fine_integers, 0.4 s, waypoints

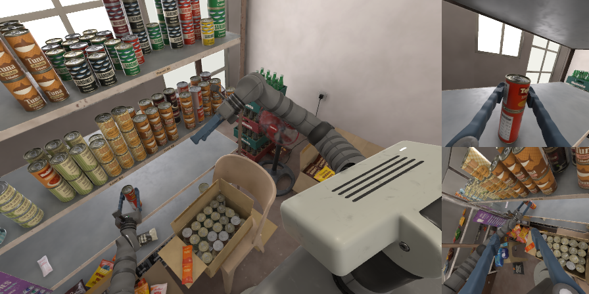R 577 -46 448, 22 75 -62, 52 -63 -58, 74. L 792 261 107, 94 -35 0, -35 -94 0, 45. Camera 61 209 958, 59 -39 -70, -59 -81 -4
57705,-4630,44836,-22368,-5262,-5439,7422,79211,26147,10735,20211,-3725,20276,4522

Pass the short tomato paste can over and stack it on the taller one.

57717,-4631,44828,-22365,-5261,-5435,7422,79149,26146,10333,20214,-3723,20279,8435
